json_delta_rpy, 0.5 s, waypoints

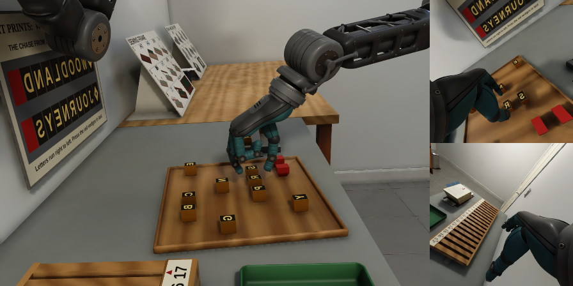R 531 -331 1217, 0 0 -100, 100 0 0, 96, tips 15 -12 123, 21 106 124, 4 106 125, -13 107 122. L 279 -28 932, -1 0 -100, -10 99 1, 23, tips 15 -20 124, 15 -73 125, 6 -43 74, -10 -40 66. Camera 894 -45 1213, -93 -8 -35, -5 100 -8

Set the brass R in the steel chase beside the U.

{"right": {"position": {"x": -0.1, "y": 0.0, "z": -0.2}}, "left": {"position": {"x": -0.9, "y": 0.8, "z": -21.9}, "rotation": {"roll": 0.0, "pitch": 0.0, "yaw": 0.5}, "grip": 0.15, "thumb": {"thumb_x": 0.1, "thumb_y": -7.3, "thumb_z": 0.0}, "index": {"index_x": 0.1, "index_y": 7.5, "index_z": 0.1}, "middle": {"middle_x": 0.0, "middle_y": -0.1, "middle_z": 0.2}, "ring": {"ring_x": -0.1, "ring_y": -0.6, "ring_z": -0.5}}}
